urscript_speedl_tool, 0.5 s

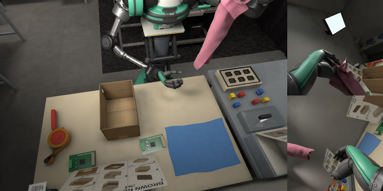R 199 692 531, 90 -42 -13, -14 -1 -99, 39, tips 15 20 124, 21 74 125, 4 74 126, -12 74 122, -27 76 109. L 285 261 518, -55 74 -39, 61 67 43, 0, tips 17 -48 121, 29 -56 125, 4 -55 125, -13 -51 122, -28 -53 109. Base. Camera 1711, 0 86 51, 100 0 0

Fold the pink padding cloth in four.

speedl(in_tool([0.022, 0.007, 0.020, -0.22, 0.16, -0.17]), a=5) # right
rq_move(167) # right
set_thumb([0.001, 0.007, 0.000]) # right
set_index([0.000, -0.003, 0.000]) # right
set_middle([0.000, -0.003, 0.000]) # right
set_ring([0.000, -0.002, 0.000]) # right
set_little([0.000, 0.000, 0.000]) # right
speedl(in_tool([0.000, 0.000, 0.000, 0.00, 0.00, 0.00]), a=5) # left
rq_move(255) # left
set_thumb([0.000, 0.000, 0.000]) # left
set_index([0.000, 0.000, 0.000]) # left
set_middle([0.000, 0.000, 0.000]) # left
set_ring([0.000, 0.000, 0.000]) # left
set_little([0.000, 0.000, 0.000]) # left
set_base([0.000, 0.000, 0.000])
